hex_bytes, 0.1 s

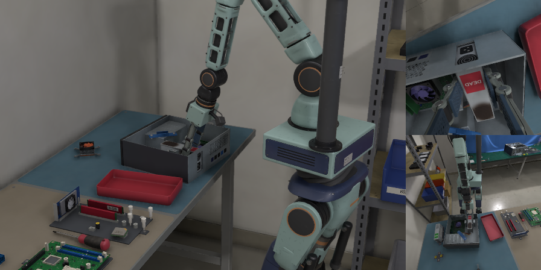R -42 857 1939, -27 95 16, -51 0 -86, 38. Base. Camera 945, 0 38 92, 100 0 0

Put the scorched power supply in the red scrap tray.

7F28007D3800800800FFE800800800
